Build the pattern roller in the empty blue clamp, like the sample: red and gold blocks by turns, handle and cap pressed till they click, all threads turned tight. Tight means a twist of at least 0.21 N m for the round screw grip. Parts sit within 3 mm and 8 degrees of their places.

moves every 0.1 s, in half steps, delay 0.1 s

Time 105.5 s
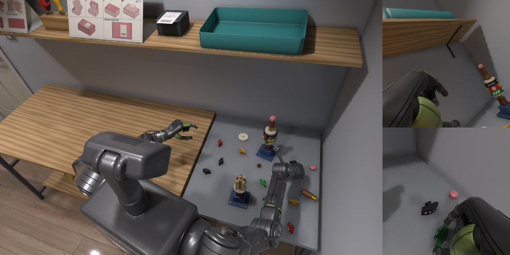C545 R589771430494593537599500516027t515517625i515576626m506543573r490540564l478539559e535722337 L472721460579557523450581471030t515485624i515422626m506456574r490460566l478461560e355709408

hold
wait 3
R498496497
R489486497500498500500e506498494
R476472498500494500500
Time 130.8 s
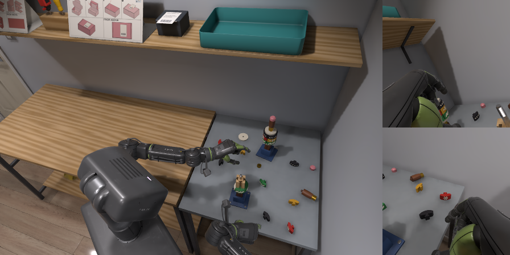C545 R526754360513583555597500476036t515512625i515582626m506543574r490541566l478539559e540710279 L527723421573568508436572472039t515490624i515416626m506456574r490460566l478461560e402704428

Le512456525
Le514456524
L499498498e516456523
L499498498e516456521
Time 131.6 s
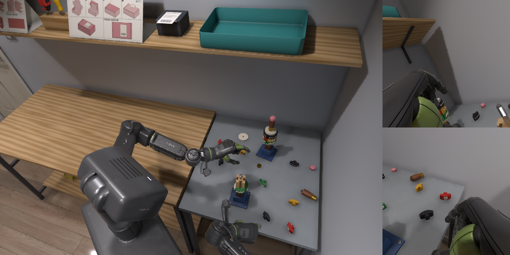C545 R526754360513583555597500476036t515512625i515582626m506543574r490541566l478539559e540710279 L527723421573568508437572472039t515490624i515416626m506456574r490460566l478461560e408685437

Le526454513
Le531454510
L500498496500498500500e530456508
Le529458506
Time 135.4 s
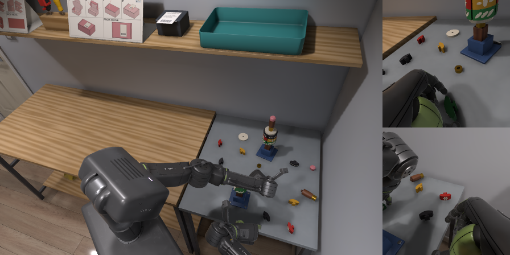C545 R527754360513582555597500476036t515512625i515582626m506543574r490541566l478539559e540710279 L553772417531593519551500414035t515487624i515418625m506456574r490460566l479461559e480699387

Lt500499500i500502500
Lt500500499i500501500m500500501
L495498503t500501500
Lt500501500
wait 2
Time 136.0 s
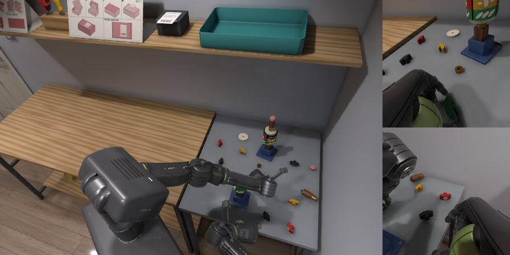C545 R527754360513582555597500476036t515512625i515582626m506543574r490541566l478539559e540710279 L553772417531593519552500414035t515488624i515419625m506456574r490460566l479461559e480699388

Lt500495500i500505500
hold
Lt500495500i500505500
Lt500496500i500505500
Lt500501500i500502500
Lt500500499m500500499
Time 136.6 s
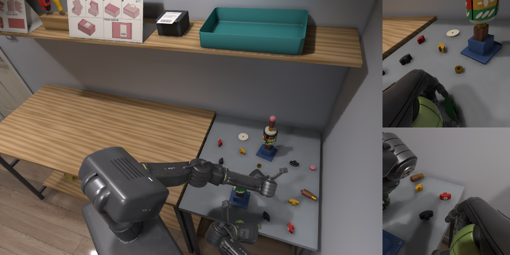C545 R527754360513582555597500476036t515512625i515582626m506543574r490541566l478539559e540710279 L553772417531593519551500414027t515483624i515425626m506456574r490460566l479461559e480699388

L500488496500502500500t500499500r500500499l500500499
L505472488500504500500t500497500i500502500m500500498
L509446488502512499500t500498500
L508422493500524500500e484466569
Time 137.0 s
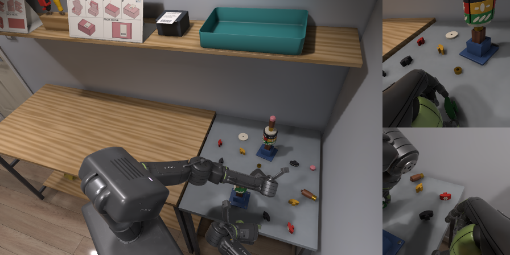C545 R527754360513582555597500476036t515512625i515582626m506543574r490541566l478539559e540710279 L554767415532593518548500412027t515483624i515425626m506456573r490460565l479461559e479697392

L501406502500532500500e472454588
L489396509500540500500
L476390514500544500500r500500499
L459388517500550500500
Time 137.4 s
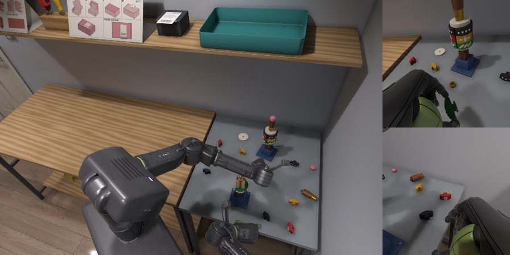C545 R527754360513582555597500476036t515512625i515582626m506543574r490541566l478539559e540710279 L553745416536593509521501402027t515483624i515425626m506456572r490460565l479461559e470687413

L444392516498554501500e413436598
L427404509498552501500
R499498498 L409418499500548500500
L395442482500534500500
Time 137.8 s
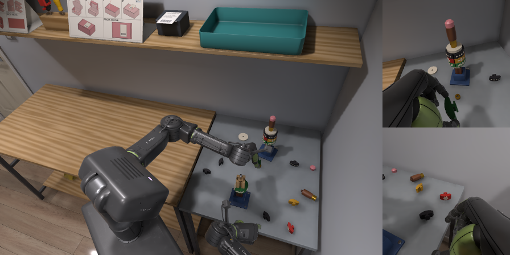C545 R527754360513582555597500476036t515512625i515582626m506543574r490541566l478539559e540710279 L538725418536593495484501401027t515483624i515425626m506456572r490460564l479461558e448675432

L392466465498520501500e414484535
L405494446e443494521
L426512434
L457520437
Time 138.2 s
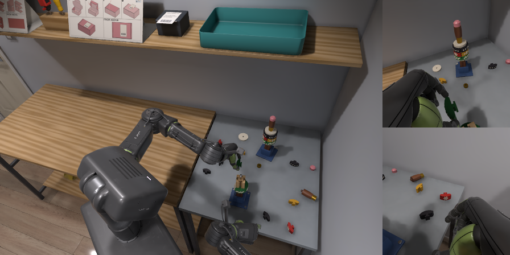C545 R526754360513582555597500476036t515512625i515582626m506543574r490541566l478539559e540711279 L517722408536593491475500403027t515483624i515425626m506456572r490460564l479461558e435674437

L484516452
L499510473
hold
L498500497
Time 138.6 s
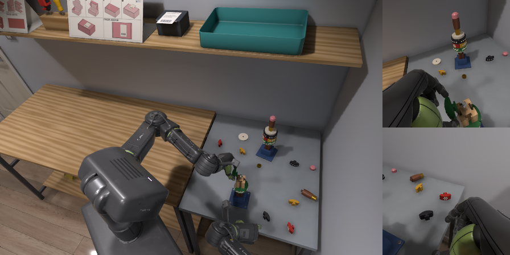C545 R527754360513582555597500476036t515512625i515582626m506543574r490541566l478539559e540710279 L516724402535593491475500403027t515483624i515425626m506456572r490460564l479461558e438676436

hold
hold
L500504496501496497500
L502512492501492497500
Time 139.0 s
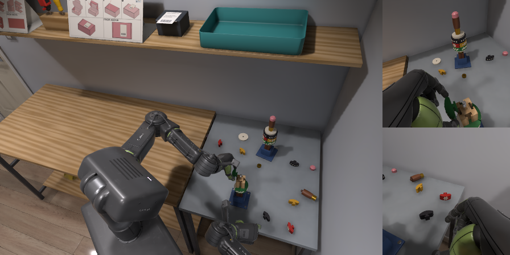C545 R527754360513582555597500476036t515512625i515582626m506543574r490541566l478539559e540710279 L515725402536593491477500403027t515483624i515425626m506456572r490460564l479461558e438677435

L502512492501494497500
L501506497
L499504498
L497504499
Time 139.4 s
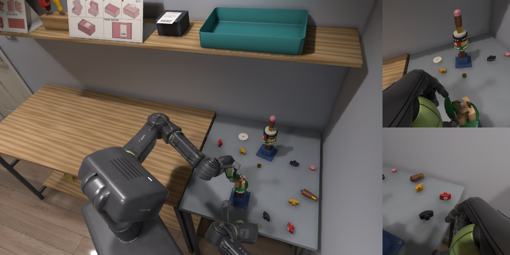C545 R527754360513582555597500476036t515512625i515582626m506543574r490541566l478539559e540711279 L516727401537592493479501402027t515483624i515425626m506456572r490460564l479461558e439679435

hold
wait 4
L500498496
hold
hold
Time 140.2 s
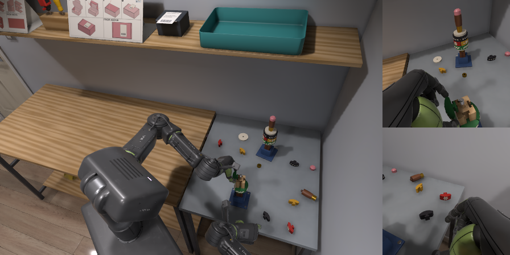C545 R527754360513582555597500476036t515512625i515582626m506543574r490541566l478539559e540711279 L516728401537592492479500402027t515483624i515425626m506456572r490460564l479461558e440679434

hold
L500498500500498500500
L500496500
hold
L499500498
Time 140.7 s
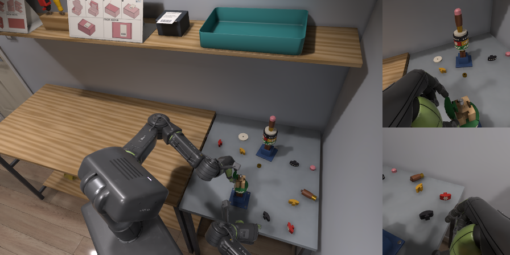C545 R527754360513582555597500476036t515512625i515582626m506543574r490541566l478539559e540710279 L516727401537592493480500402027t515483624i515425626m506456572r490460564l479461558e440679434

hold
hold
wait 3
L499500498
L499502498
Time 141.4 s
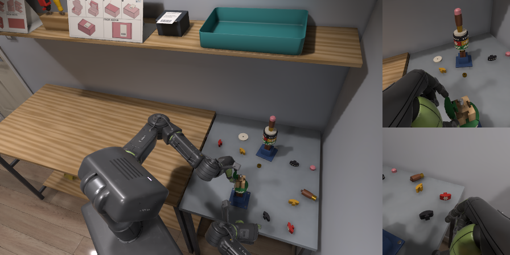C545 R527754360513582555597500476036t515512625i515582626m506543574r490541566l478539559e540710279 L516728401537592493480500402027t515483624i515425626m506456572r490460564l479461558e440679434

L499506498
L499510498
L499518498e500502500
L498528501500502500500
